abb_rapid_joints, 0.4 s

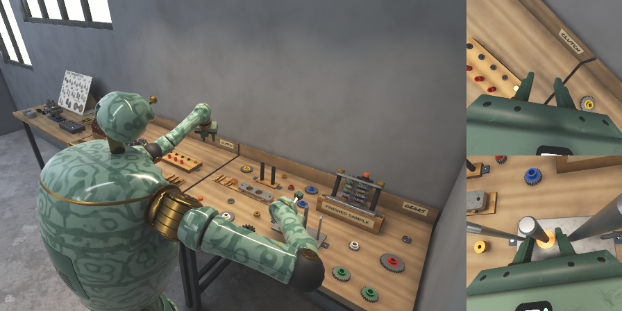R joints 60 74 -71 118 59 -56 -118, 519 -336 879, 61 11 -78, 18 -98 0, 43. L joints 71 8 -23 65 49 -126 -93, 699 255 997, 42 26 -87, 53 -85 0, 41. Torso joints 296. Base. Camera -255 -688 1648, 67 55 -49, 63 -78 -2
T_ROB_R: MoveAbsJ [59.7,73.6,-71.1,117.5,59.0,-56.3,-118.2], vmax, fine, tool0;
T_ROB_R: g_MoveTo 43.1;
T_ROB_L: MoveAbsJ [70.9,8.0,-22.6,64.8,49.0,-125.7,-92.7], vmax, fine, tool0;
T_ROB_L: g_MoveTo 41.0;
Set_torso [296.1];
Set_base [0.0,0.0,0.0];

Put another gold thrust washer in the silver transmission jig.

T_ROB_R: MoveAbsJ [61.3,74.4,-70.3,118.7,61.9,-58.3,-118.7], vmax, fine, tool0;
T_ROB_L: MoveAbsJ [70.8,8.0,-22.5,64.8,49.0,-125.8,-92.7], vmax, fine, tool0;
Set_base [-0.1,-0.2,0.0];
